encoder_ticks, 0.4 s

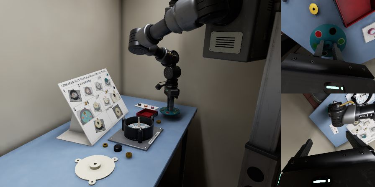R joints 147 -4 -133 104 -30 45 -159, 457 -23 488, 0 0 -100, 0 100 0, 110. L joints 71 4 -112 94 -68 -21 61, 392 39 63, -1 0 -100, 87 -50 -1, 29. Torso joints 926. Base. Camera -319 885 479, 72 -63 -29, -65 -76 2
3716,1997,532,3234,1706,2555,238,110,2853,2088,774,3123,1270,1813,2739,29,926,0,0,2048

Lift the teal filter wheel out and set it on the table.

3716,1999,531,3236,1707,2554,237,110,2802,2068,752,3029,1323,1795,2667,0,927,0,0,2048
